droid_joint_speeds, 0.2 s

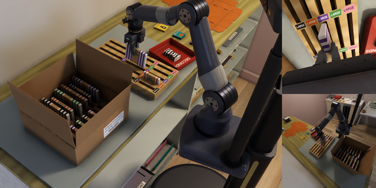R joints 24 40 70 0 72 -9, 527 -207 140, -3 0 -100, -25 -97 0, 14. Torso joints 582. Base. Camera 66 1012 1121, 23 -68 -70, -93 -37 6

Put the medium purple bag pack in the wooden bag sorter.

[0.01, 0.05, 0.07, 0.02, -0.16, -0.06, 0.91, 0.000, 0.000, 0.000, 0.00]
